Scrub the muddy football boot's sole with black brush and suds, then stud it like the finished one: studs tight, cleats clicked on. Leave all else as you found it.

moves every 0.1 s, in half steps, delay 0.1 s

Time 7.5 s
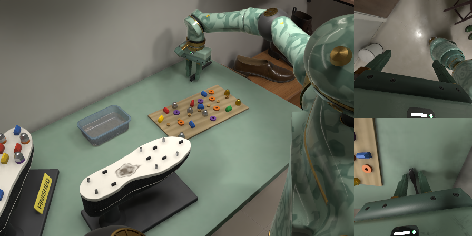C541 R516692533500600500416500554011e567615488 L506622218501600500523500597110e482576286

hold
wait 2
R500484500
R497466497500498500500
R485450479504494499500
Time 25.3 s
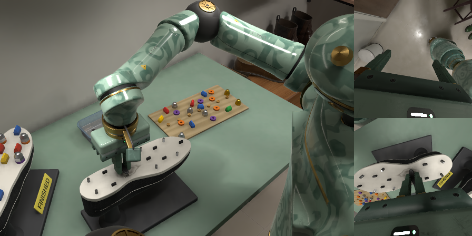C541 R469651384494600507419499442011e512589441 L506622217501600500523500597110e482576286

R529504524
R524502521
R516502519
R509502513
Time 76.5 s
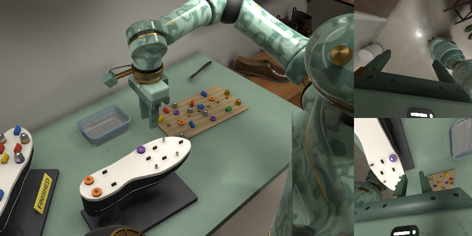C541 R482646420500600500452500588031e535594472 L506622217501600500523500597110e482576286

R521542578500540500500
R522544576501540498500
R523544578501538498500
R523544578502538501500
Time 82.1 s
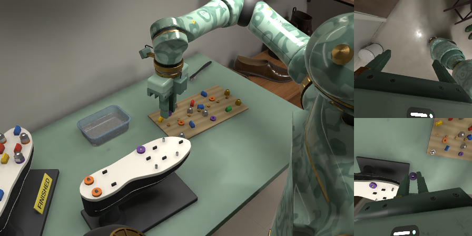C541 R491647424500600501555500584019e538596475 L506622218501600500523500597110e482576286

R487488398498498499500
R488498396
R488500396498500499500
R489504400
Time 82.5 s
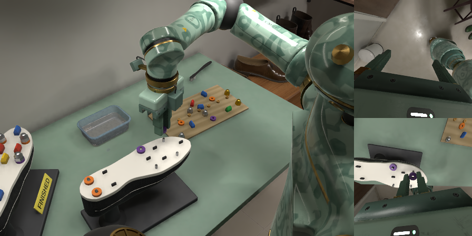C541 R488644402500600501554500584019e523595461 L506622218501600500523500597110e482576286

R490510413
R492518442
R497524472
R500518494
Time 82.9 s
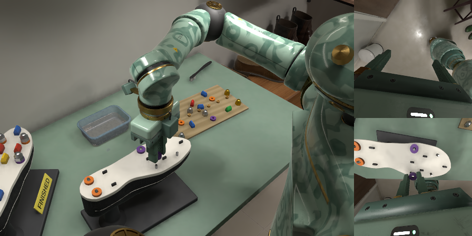C541 R486647386500600500555499584019e515597452 L506622217501600500523500597110e482576286

hold
hold
hold
R500502500
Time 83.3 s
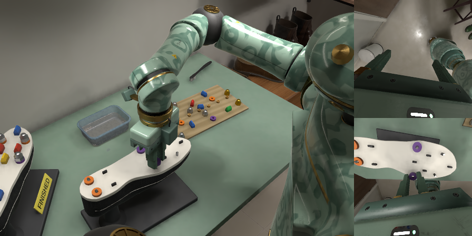C541 R486649386500600500554500584019e515598452 L506622217501600500523500597110e482576286

R500506500
R500508500
R502510501
R502510501
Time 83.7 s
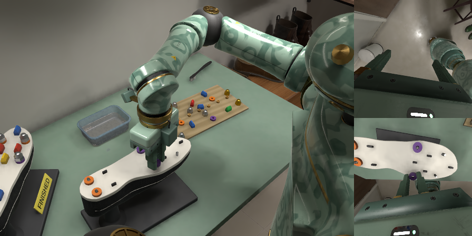C541 R486650386500600500554500584019e515599452 L506622217501600500523500597110e482576286

R500510500
R500508500
R500508500
R502508501
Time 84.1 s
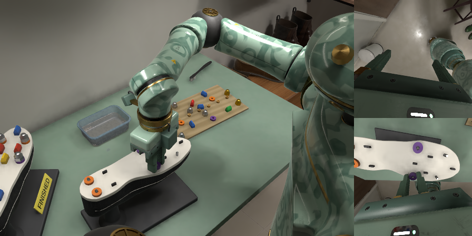C541 R486652386500600500554500584019e515600452 L506622217501600500523500597110e482576286

hold
hold
hold
hold
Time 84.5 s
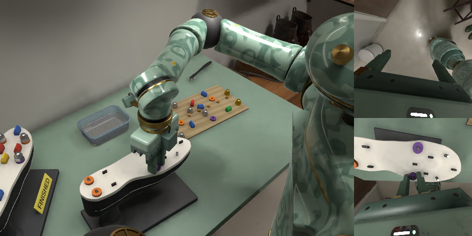C541 R486653386500600500554500584019e515601452 L506622217501600500523500597110e482576286

hold
hold
hold
R502500501500500500510
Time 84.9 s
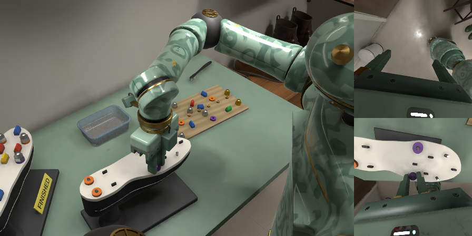C541 R486653386500600500554500584019e515601452 L506622217501600500523500597110e482576286

R502500501500500500507
hold
hold
R500492500
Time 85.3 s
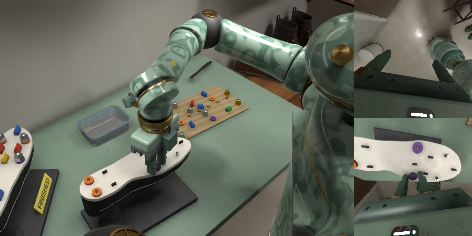C541 R486653386500600500554500584026e515601452 L506622217501600500523500597110e482576286

R500476500
R504464516500502500500
R508456539500504500500
R515464568500506500504
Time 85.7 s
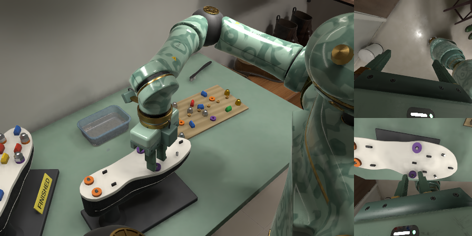C541 R486648388500600500555500583026e518597455 L506622217501600500523500597110e482576286

R520480590500506500500
R523496601500508500500
R522500605500508500500
R522504605502508501500
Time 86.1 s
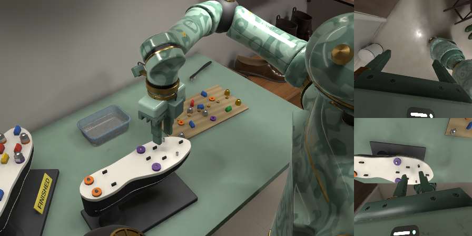C541 R491645407500600499559501580030e531596470 L506622218501600500523500597110e482576286

R523512603502508499500
R522528597501508498500
R518550589500510500500
R517564585502510501500
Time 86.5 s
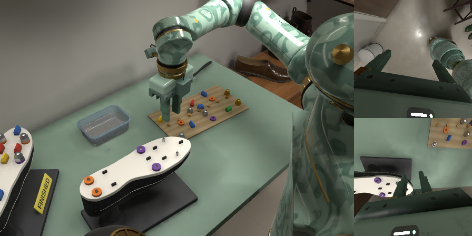C541 R495649428500600499564501577030e547600481 L506622217501600500523500597110e482576286

R518568583502508501500
R518566581500508500500
R518566581500508500500
R516566581502508501500
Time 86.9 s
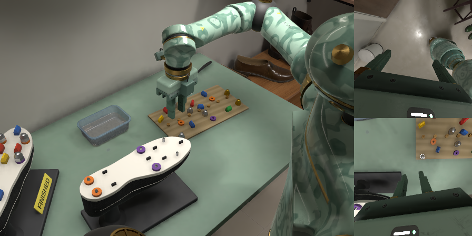C541 R499663445500600499569501572030e561608486 L506622217501600500523500597110e482576286

R516566581502510501500
R517566577502508501500
R515566570502508501500
R511560552500506500500
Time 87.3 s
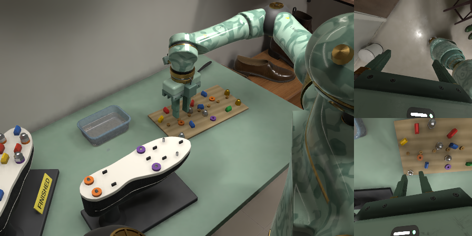C541 R503678462500600500573500568030e570612488 L506622218501600500523500597110e482576286

R507548529
R502528509
R500510500
R500500500
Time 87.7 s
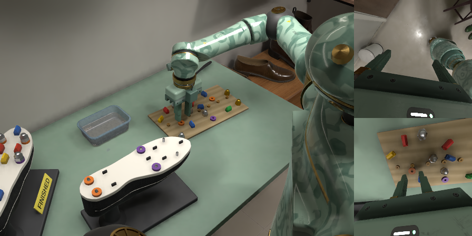C541 R504686468500600500574500567030e571614488 L506622218501600500523500597110e482576286

hold
hold
R499510498
R499522498
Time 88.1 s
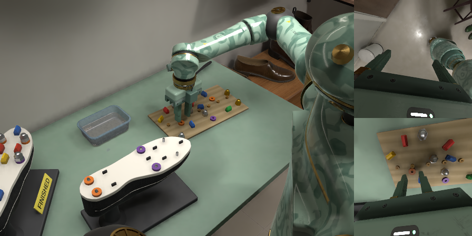C541 R504687468500600500574500567030e570614488 L506622218501600500523500597110e482576286

R500528500e492502500
R500526500
R500516500
hold
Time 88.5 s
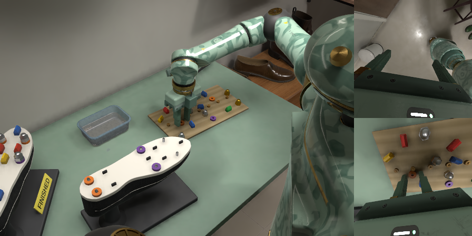C541 R504692467500600500574500567030e569615488 L506622218501600500523500597110e482576286

hold
R502498499500500500469
hold
R500500500
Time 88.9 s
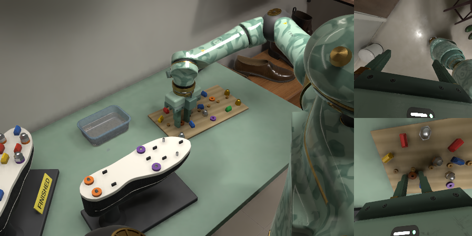C541 R504692467500600500574500567019e569615488 L506622217501600500523500597110e482576286

hold
hold
hold
R500484500
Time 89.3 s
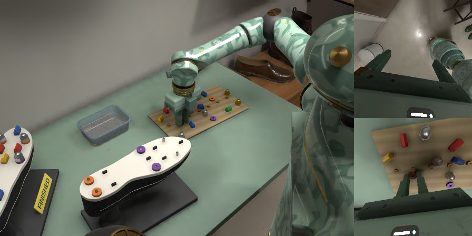C541 R504692467500600500574500567019e569615488 L506622217501600500523500597110e482576286

R501464496
R497440481500498500500
R494426461500494500500
R487422439500488500500
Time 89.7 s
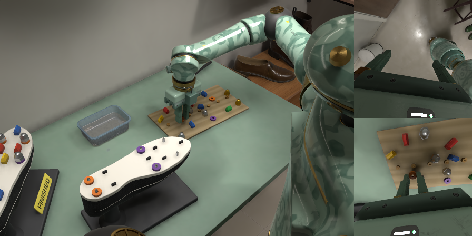C541 R503684465500600500574500568019e569612488 L506622218501600500523500597110e482576286

R486426426500486500500
R484426419500486500500
R484428419501486498500
R484428417501484498500
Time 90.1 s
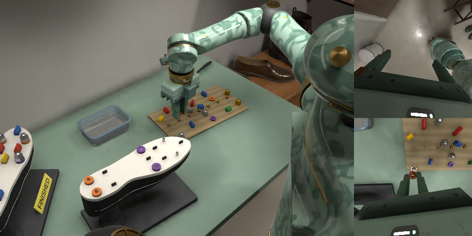C541 R500668449499600500567500575019e560608486 L506622218501600500523500597110e482576286

R484428417498484499500
R486428420498486499500e441460472
R484430417498486499500e440456468
R483440413500486500500
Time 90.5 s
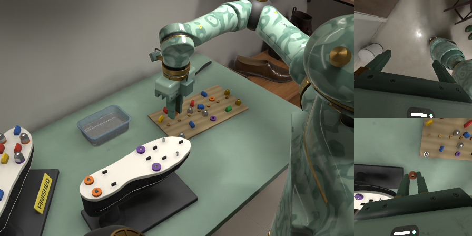C541 R496653432500600500558500581019e547599480 L506622218501600500523500597110e482576286

R482454409500486500500
R481478406500486500500
R482500411498488499500
R489518439498492499500
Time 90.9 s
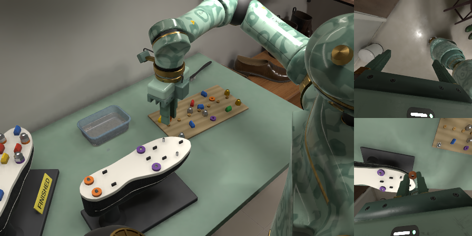C541 R492645413500600501550499587019e532595470 L506622217501600500523500597110e482576286

R495526472498496501500
R500520492
hold
hold
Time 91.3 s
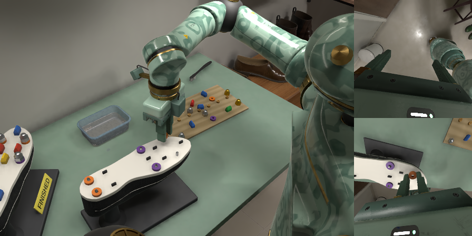C541 R491649407500600500547500588019e529598468 L506622218501600500523500597110e482576286

hold
hold
R500504500
R500508500
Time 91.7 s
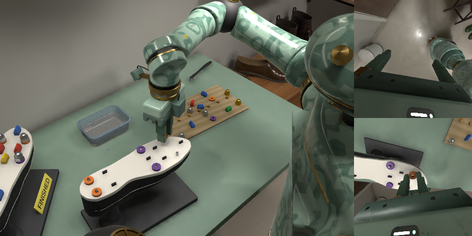C541 R490649407500600500547500588019e529598468 L506622217501600500523500597110e482576286

R500512500
R502510501
R502510501
R500510500
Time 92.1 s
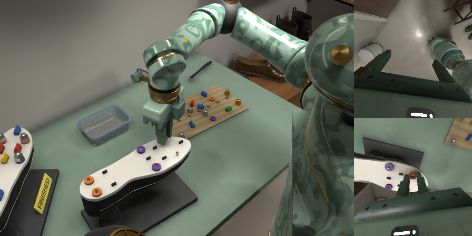C541 R490651407500600500547500588019e529599468 L506622217501600500523500597110e482576286

R500510500
hold
R502502499
hold
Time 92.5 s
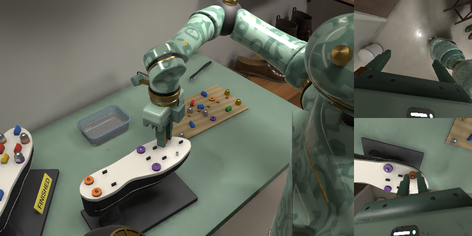C541 R490653407500600500547500588019e529600468 L506622217501600500523500597110e482576286

hold
hold
R500500500500500500510
R500500500500500500507
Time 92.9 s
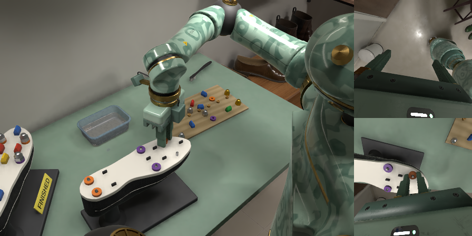C541 R490653407500600500547500588019e529600468 L506622217501600500523500597110e482576286

hold
hold
R502492501
R502476501
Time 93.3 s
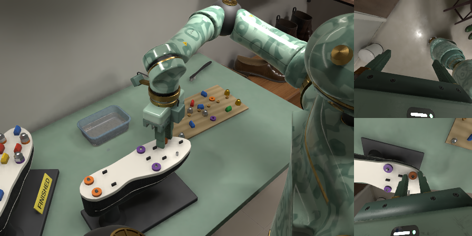C541 R490653407500600500547500588026e529600468 L506622217501600500523500597110e482576286

R507464514
R515456537
R529468563500500500505
R538488584
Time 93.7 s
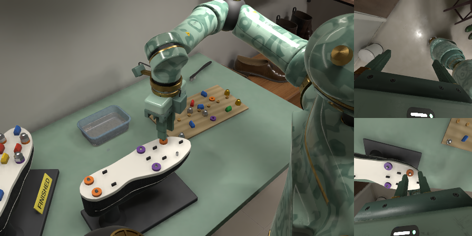C541 R492646412500600500547501588028e535596473 L506622217501600500523500597110e482576286

R541510595
R541526595
R539536595
R540540593
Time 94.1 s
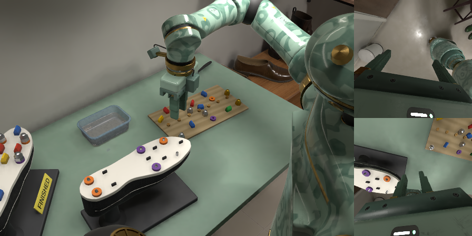C541 R501649431500600499547501588031e554600484 L506622217501600500523500597110e482576286

R538542591
R540542591502500501500
R540542593
R538542591
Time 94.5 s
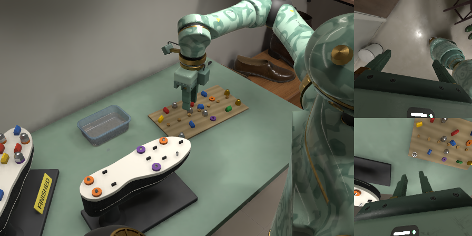C541 R509658451500600499547501588031e574606489 L506622217501600500523500597110e482576286

R538544591
R538542591
R538542593
R538542593
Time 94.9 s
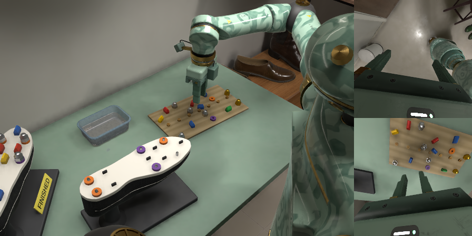C541 R518667470500600499547501588031e589610489 L506622217501600500523500597110e482576286

R538542591
R538542591
R537544586
R535546581
